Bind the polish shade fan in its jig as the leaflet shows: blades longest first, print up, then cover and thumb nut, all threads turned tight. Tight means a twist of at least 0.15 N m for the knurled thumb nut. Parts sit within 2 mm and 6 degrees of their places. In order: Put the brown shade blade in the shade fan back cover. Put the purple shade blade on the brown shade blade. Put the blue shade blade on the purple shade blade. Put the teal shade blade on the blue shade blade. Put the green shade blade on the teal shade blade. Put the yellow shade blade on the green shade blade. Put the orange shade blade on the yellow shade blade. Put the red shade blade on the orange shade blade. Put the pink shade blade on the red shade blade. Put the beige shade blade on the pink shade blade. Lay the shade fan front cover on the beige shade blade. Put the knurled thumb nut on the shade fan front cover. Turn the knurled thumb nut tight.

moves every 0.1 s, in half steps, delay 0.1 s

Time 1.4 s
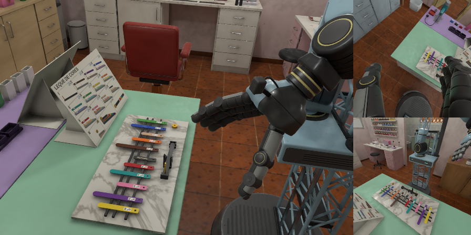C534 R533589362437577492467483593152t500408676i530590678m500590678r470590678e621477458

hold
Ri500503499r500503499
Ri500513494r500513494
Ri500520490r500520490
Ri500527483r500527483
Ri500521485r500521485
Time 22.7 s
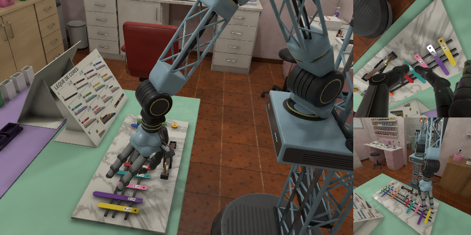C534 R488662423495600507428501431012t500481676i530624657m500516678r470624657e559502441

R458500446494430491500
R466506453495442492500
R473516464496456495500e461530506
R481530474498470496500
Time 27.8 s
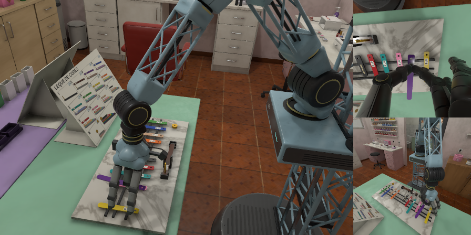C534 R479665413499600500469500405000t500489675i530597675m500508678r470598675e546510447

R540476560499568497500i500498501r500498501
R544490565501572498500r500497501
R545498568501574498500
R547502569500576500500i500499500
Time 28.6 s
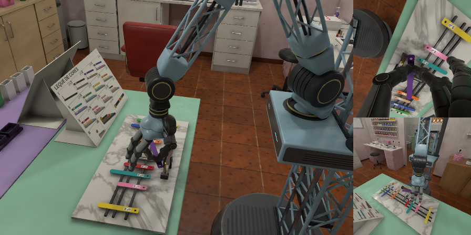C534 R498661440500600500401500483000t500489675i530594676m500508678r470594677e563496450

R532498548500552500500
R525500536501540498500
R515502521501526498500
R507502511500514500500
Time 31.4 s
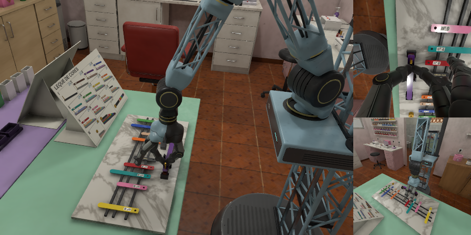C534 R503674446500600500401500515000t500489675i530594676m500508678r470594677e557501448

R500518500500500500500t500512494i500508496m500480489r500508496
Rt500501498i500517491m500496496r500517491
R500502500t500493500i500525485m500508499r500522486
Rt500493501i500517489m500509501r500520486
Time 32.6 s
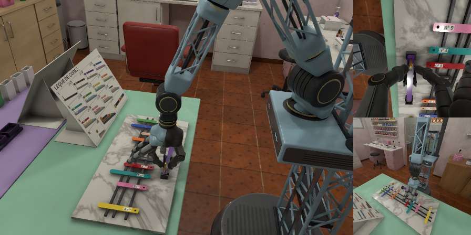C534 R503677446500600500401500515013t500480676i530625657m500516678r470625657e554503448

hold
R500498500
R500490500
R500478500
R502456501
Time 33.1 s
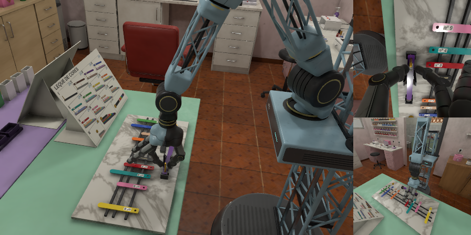C534 R503676446500600500401500516012t500481676i530625657m500517678r470625657e555503448

R502442501e548468499
R500440504500496500500
R498452511500492500500
R495472530501482498500
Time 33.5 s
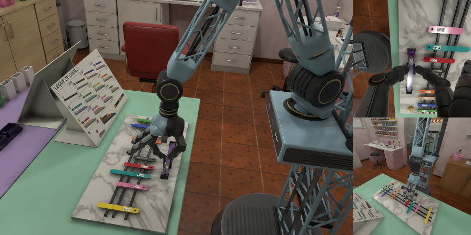C534 R503664446500600500401500513012t500481676i530625657m500517678r470625657e564496450

R492488547501470498500
R488498568501454498500
R486500583500442500500
R486498595500434500500
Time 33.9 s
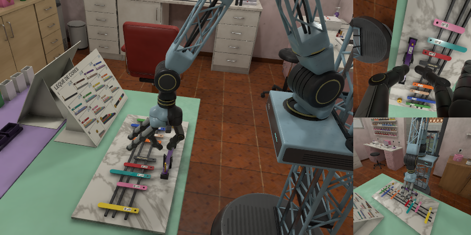C534 R501662456500600500401500489012t500481676i530625657m500517678r470625657e564495456

R485498597500432500500
R485500597502434501500
R485500597502434501500
R485500597500432500500
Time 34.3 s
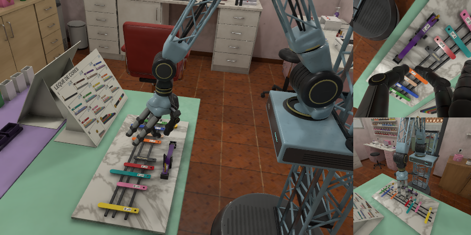C534 R498662476500600500417500444012t500481676i530625657m500517678r470625657e561495472

R486500599500432500500
R486500599500432500500
R486500595502434501500
R487504586502440501500
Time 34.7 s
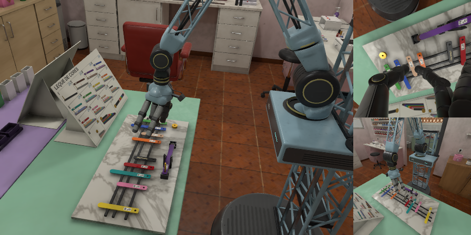C534 R495662495500600499453500412012t500481676i530625657m500517678r470625657e561497488

R488514568502452501500
R494526548501466498500
R495540527500480500500
R497550512
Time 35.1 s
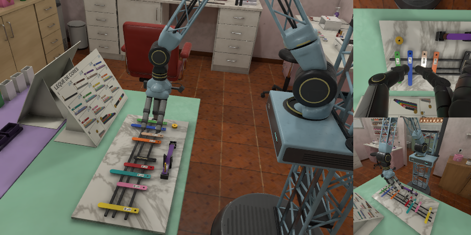C534 R493667508501600500484500401012t500481676i530625657m500517678r470625657e558502502

R500550504502498501500
R502540501
R500522500
R502510501
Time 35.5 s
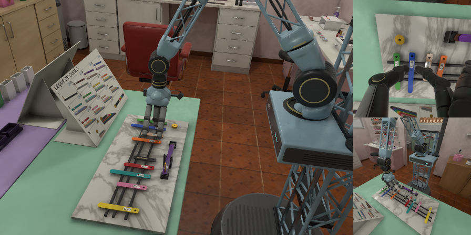C534 R493675509500600500485500401012t500481676i530624657m500517678r470625657e553506503

hold
hold
hold
R499506497
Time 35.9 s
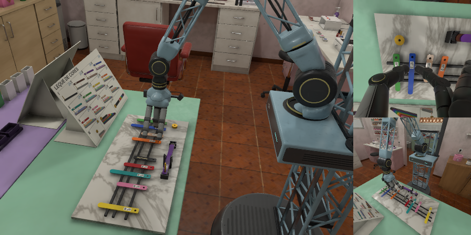C534 R493676509500600500484500401012t500481676i530624657m500517678r470625657e552507503

R499512494
R498516496
R498516499
R500514500
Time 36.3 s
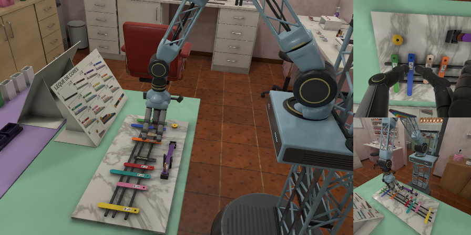C534 R493678508500600500484500401012t500481676i530624657m500517678r470625657e551508503

R500510500t500502500m500498500
R500504500t500505500m500495500
R500504500t500505500m500495500
Rt500505500m500495500
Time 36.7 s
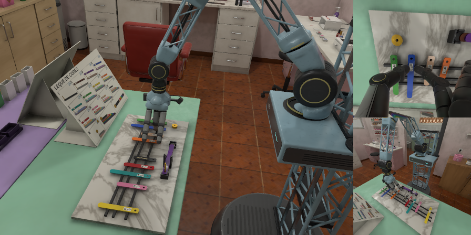C534 R493680509500600500484500401007t500483676i530624657m500514678r470625657e549509503

Rt500506500m500495500
Rm500495500
R501504498t500506500
Rt500508497i500499501m500488495r500498502
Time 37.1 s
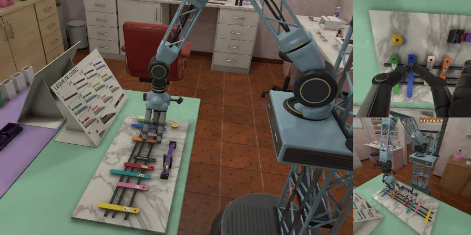C534 R493679509500600501484501401000t500488677i530624657m500510679r470625657e549509503

Rt500515493i500495504m500477489r500495505
Rt500519490i500491507m500470483r500492507
Ri500492506r500492507
Ri500492506r500492506
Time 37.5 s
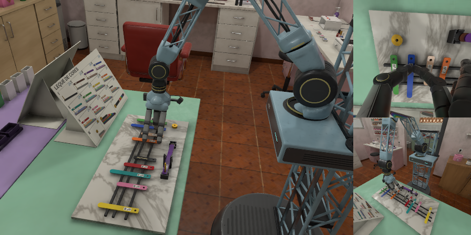C534 R493679508500600501484501401000t500489676i530618663m500508678r470619662e549509503

R500504500i500492505r500492506
R500502500i500492505r500493505
R500498500i500492505r500494504
R500488500i500492505r500497502
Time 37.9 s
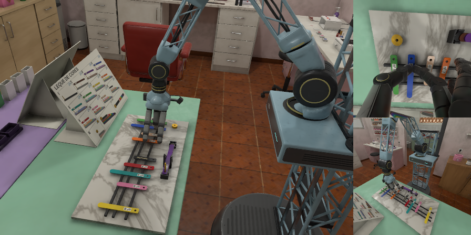C534 R493679508500600500484500401000t500489676i530608669m500508678r470610669e549509503

R500470496500502500500i500492505r500497501
R502448489500508500500i500492504r500497501
R506434475500518500500r500497502
R508430460500530500500i500496502r500494503e542454451
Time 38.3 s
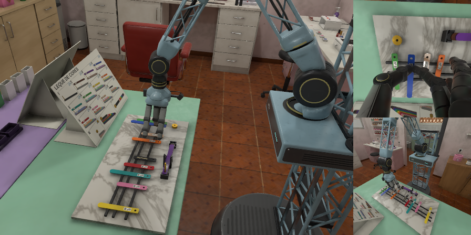C534 R493672507500600500481500402000t500489676i530598675m500508678r470605672e553506502

R511440441498544499500i500497501e536458435
R512458420498558499500r500497501e526468427
R515478411498566499500r500496501e517478423
R517492407500568500500r500496502e508486423
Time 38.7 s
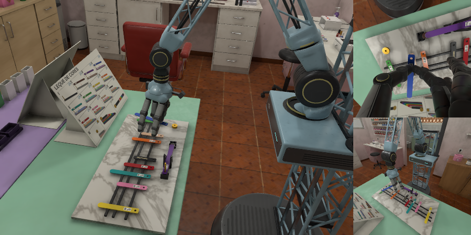C534 R496661492500600500444500417000t500489676i530594676m500508678r470599674e561496486

R516498406498568499500r500496502e504490425
R517500405498568499500e504492425
R516500406498570499500
R517500407500570500500
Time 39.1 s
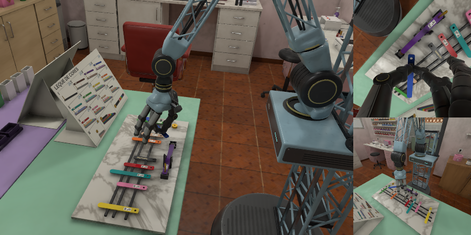C534 R498661475500600500415500448000t500490676i530594676m500508678r470595676e562495474

R516500409500568500500
R514498412498564499500
R514500420498558499500
R511502436498546499500
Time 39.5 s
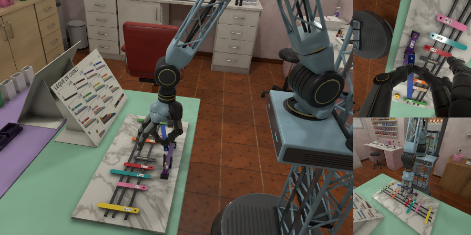C534 R502661455500600500400500497000t500490676i530594676m500508678r470595676e565494456

R511502452500534500500
R505500473499520502500
R503500488499510502500
hold
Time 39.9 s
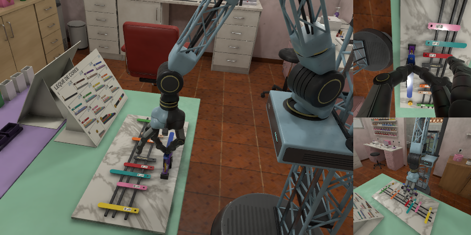C534 R503661448500600500401500515000t500490676i530594676m500508678r470595676e567494451

hold
R500500500500500500500
hold
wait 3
R499506494
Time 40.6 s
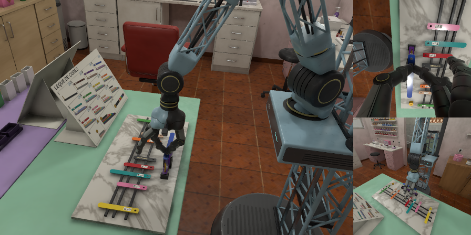C534 R503661448500600500401500515000t500490676i530594676m500508678r470595676e566494451

R500512488
R500514488501502498500
R501512491
R499512494500500500500
